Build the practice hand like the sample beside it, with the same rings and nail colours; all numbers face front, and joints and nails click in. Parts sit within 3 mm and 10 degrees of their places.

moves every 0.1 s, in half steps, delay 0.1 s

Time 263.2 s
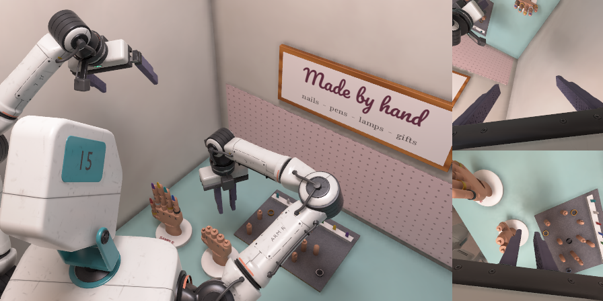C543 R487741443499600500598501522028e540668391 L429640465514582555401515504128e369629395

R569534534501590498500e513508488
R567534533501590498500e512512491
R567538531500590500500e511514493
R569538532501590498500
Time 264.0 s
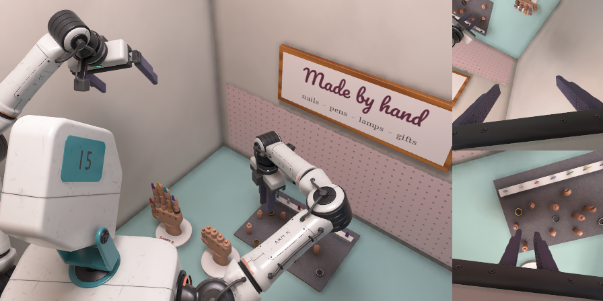C543 R519757457500600499539499408028e545676389 L429640465514582555401515504128e368629396

R561534531503536499500
R541522522503516499500
R522510510
R507502505
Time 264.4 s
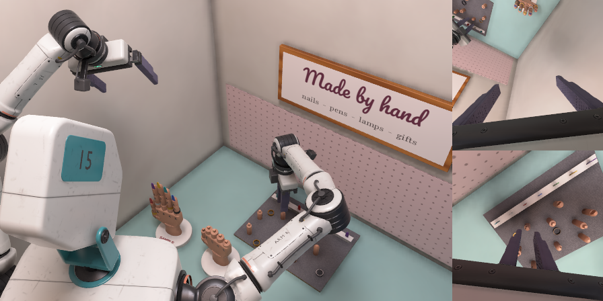C543 R531764463500600500516500401028e545680391 L429640465514582555401515504128e368629395

hold
hold
R500500500
R500504500
R500510500
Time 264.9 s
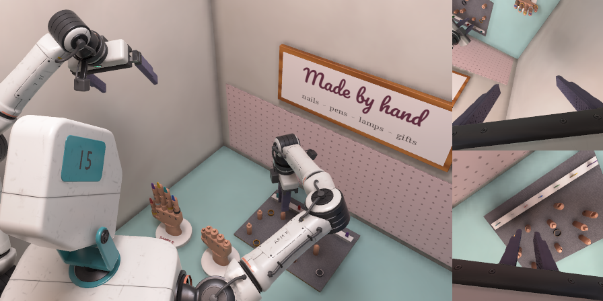C543 R531764463500600500516500401028e545681391 L429640465514582555401515504128e368629396

R500522500
R500536500
R501544498
R500546500
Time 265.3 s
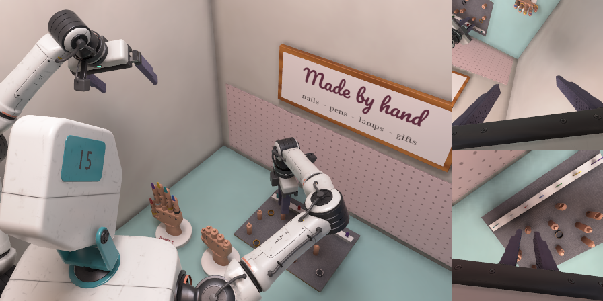C543 R531769463500600500516500401028e545682392 L429640465514582555401515504128e368629396

R500540500
R500526500
R500514500
hold
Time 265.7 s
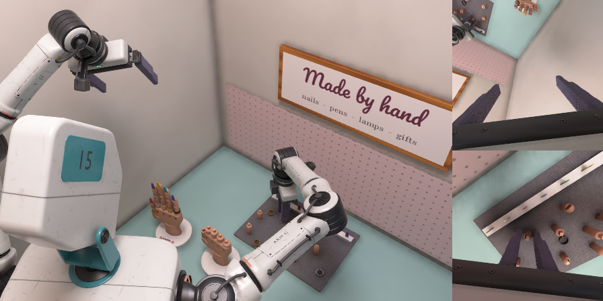C543 R531777463500600500516500401028e545686393 L429640465514582555401515504128e368629396

hold
R500498500500502500472
R500500500
hold
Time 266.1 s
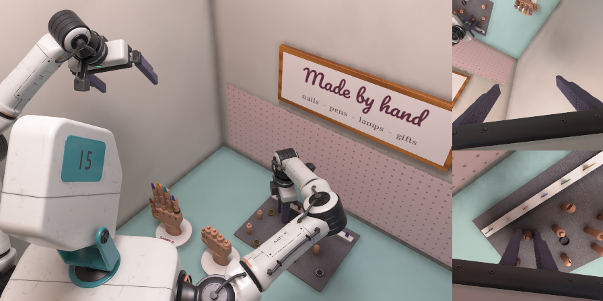C543 R531778463500600500516500401028e545686393 L429640465514582555401515504128e368629396

hold
hold
hold
hold
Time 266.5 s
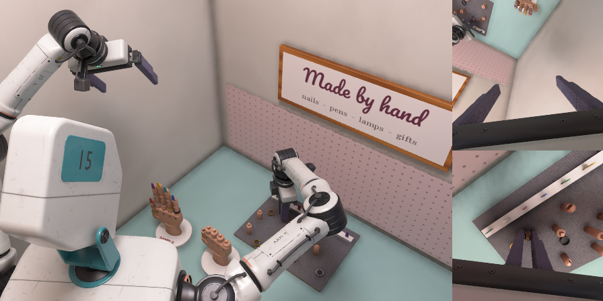C543 R531778463500600500515500401016e545686393 L429640465514582555401515504128e368629396

hold
R500488500
R496474499500498500500
R484456492500488500500
R468442484499476502500
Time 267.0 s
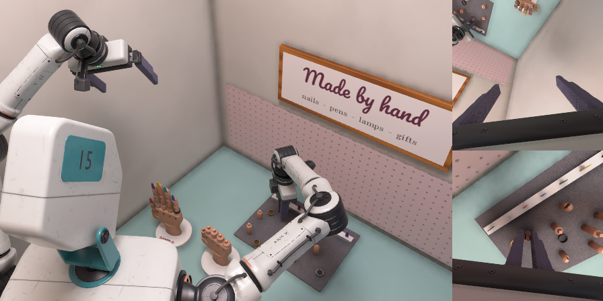C543 R530774463500600500517500402016e545685393 L429640465514582555401515504128e368629396

R451438476499452502500e504468484
R444440473498428499500
R444448473498418499500
R446456474499416502500
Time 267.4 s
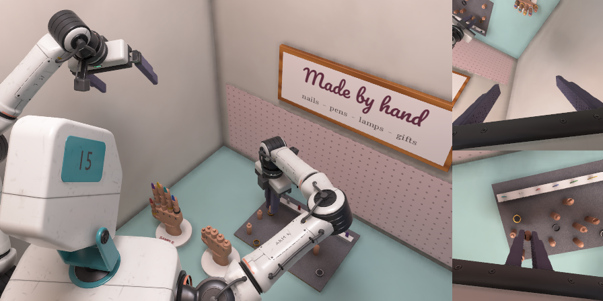C543 R519760458501600500557500418016e546679389 L429640465514582555401515504128e368629396

R446460474499416502500
R446460474500416500500
R444462473498416499500e493482502
R444464473497414501500e490480505
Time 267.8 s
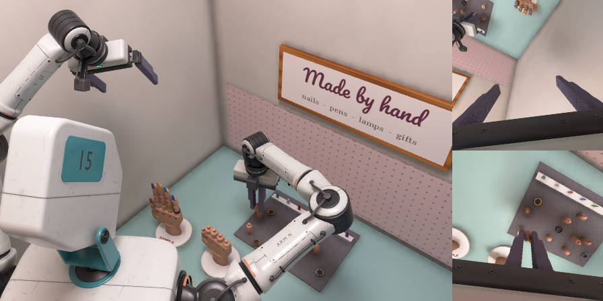C543 R507751452500600501595500470016e546676388 L429640465514582555401515504128e368629396

R444466473499414502500
R442466472499416502500
R439466469500416500500
R435468468500418500500
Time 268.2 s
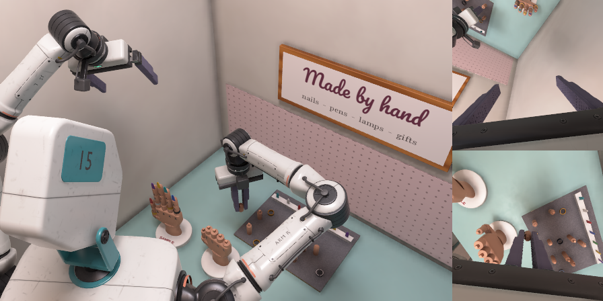C543 R494743446500600500594500535016e544673389 L429640465514582555401515504128e368629395

R422468463497430501500e476476519
R413468459497448501500
R416480461500472500500
R430496464
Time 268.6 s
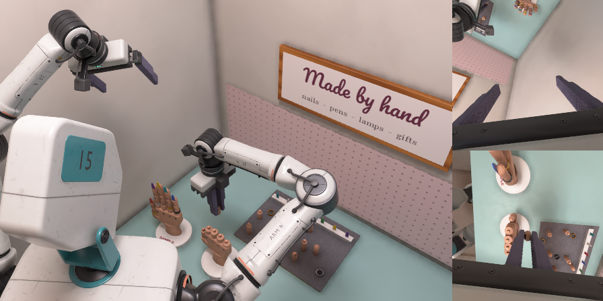C543 R477736437501600500567499574016e539668393 L429640465514582555401515504128e368629396

R453508476499498502500
R474514488
R489510496
R498504499
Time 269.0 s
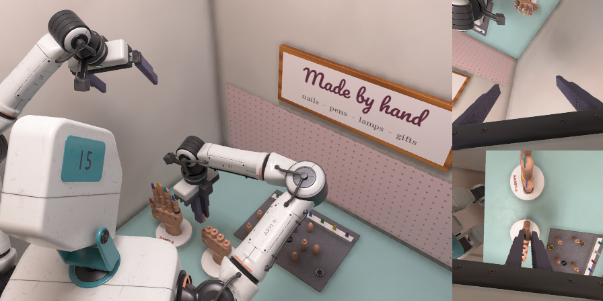C543 R467738433500600500565500576016e534666397 L429640465514582555401515504128e368629396

hold
hold
R500512500
R498528499
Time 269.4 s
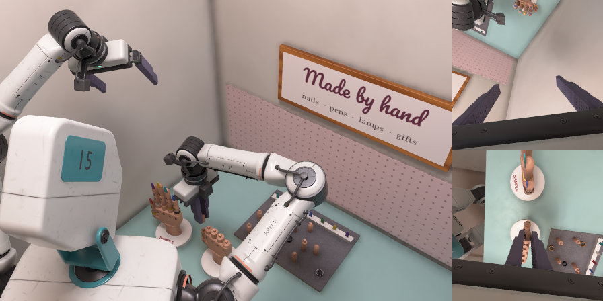C543 R467739433500600500566500575016e534666398 L429640465514582555401515504128e368629396

R498538499
R500540500
R500530500e499506504
R500520500
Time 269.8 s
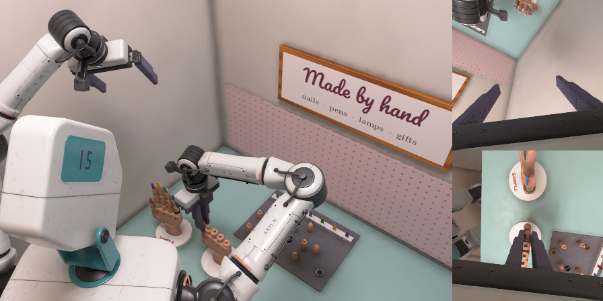C543 R467747433500600500566500575016e534669399 L429640465514582555401515504128e368629396

R500514500
R500514500
R500518500
R501522498
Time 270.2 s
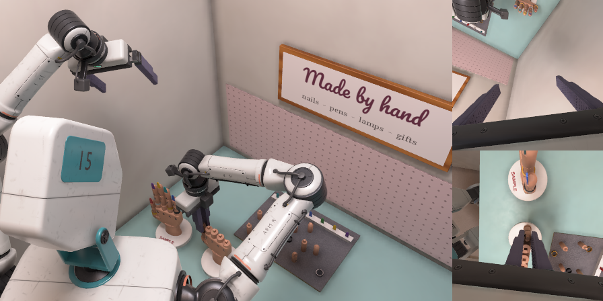C543 R467749433500600500566500575016e534670400 L429640465514582555401515504128e368629395

R501528498
R503530499
R503530497
R506526496
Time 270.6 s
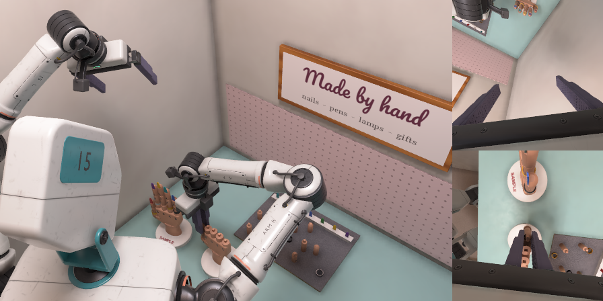C543 R467751433499600501566499575016e534671400 L429640464514582555401515504128e368629396

R505510498
R503498497
R503498499
R501496498
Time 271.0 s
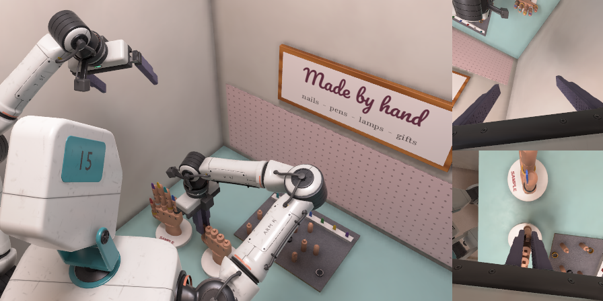C543 R467751433500600500566500575016e534671400 L429640465514582555401515504128e368629396

hold
hold
R500500500500500500500
hold
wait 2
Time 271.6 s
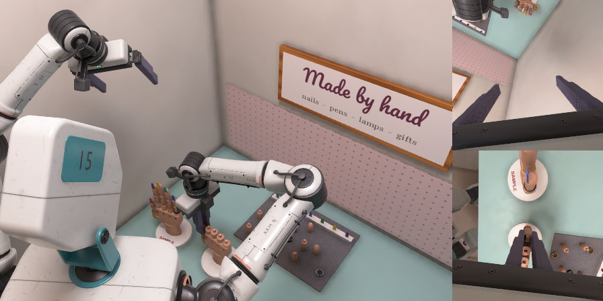C543 R467751433500600500566500575016e534671400 L429640465514582555401515504128e369629395

R500500500500500500510
hold
hold
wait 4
R501490498
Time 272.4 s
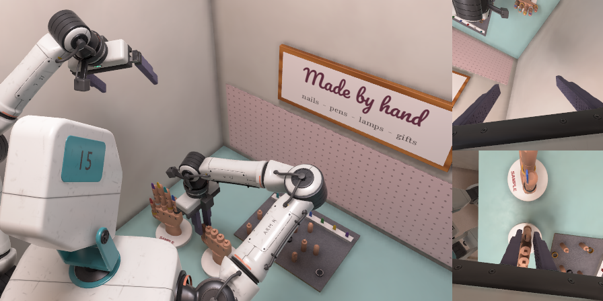C543 R467751433500600500566500575026e534671400 L429640465514582555401515504128e368629395

R501474498498502499504
R502454501
R503438503500498500500
R514446514500496500500
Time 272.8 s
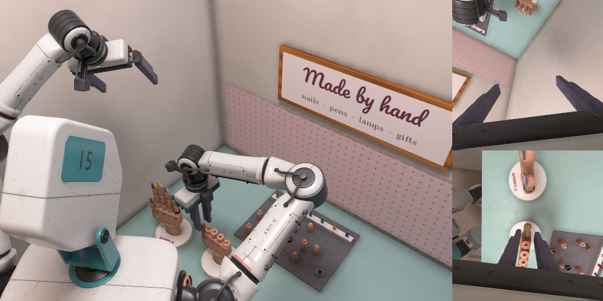C543 R467743433500600500566500575030e534669399 L429640465514582555401515504128e368629395

R528464527500494500500
R543494546500484500500
R558520562500474500500
R566544569500468500500e515532501
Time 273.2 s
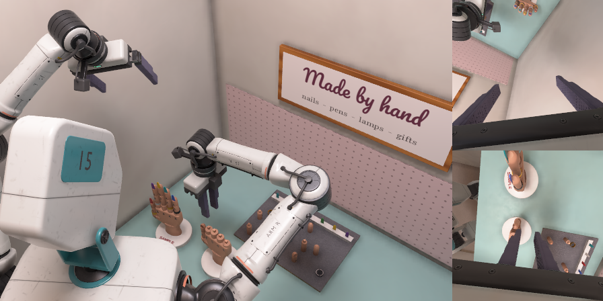C543 R475738440500600500558500581030e536668397 L429640465514582555401515504128e368629395

R570558570501466498500e511534504
R568566570503464499500e504538512
R566570569502462501500e501538513
R558568562502470501500
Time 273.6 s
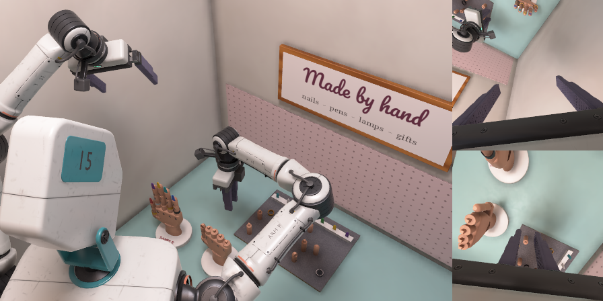C543 R490751456499600499535501594030e538676398 L429640465514582555401515504128e369629395

R548560550503480499500
R534546536
R520530522503496499500
R509514510
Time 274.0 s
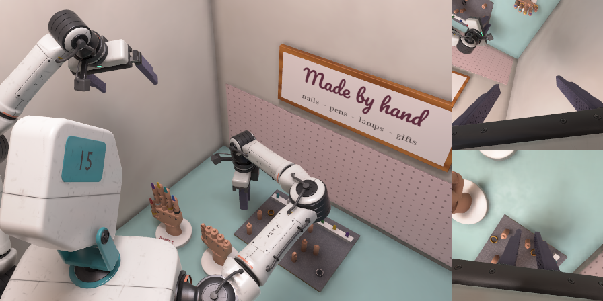C543 R500763466500600500523500597030e537684401 L429640465514582555401515504128e369629395

hold
hold
R506500507500506500500
R512500513500516500500
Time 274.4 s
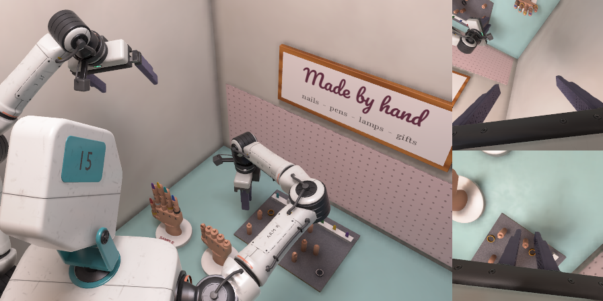C543 R501764466500600500522500597030e537684401 L429640465514582555401515504128e369629395

R513500516500532500500
R515500516500550500500
R517500517500566500500
R519500518500576500500
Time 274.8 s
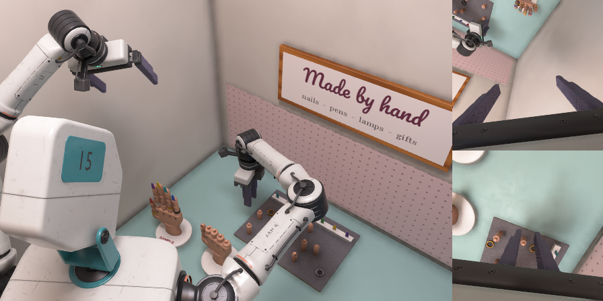C543 R504764470500600500551500586030e536685402 L429640465514582555401515504128e369629395

R518500520500582500500
R517500519500582500500e488492510
R519500518500582500500
R519500518501580498500
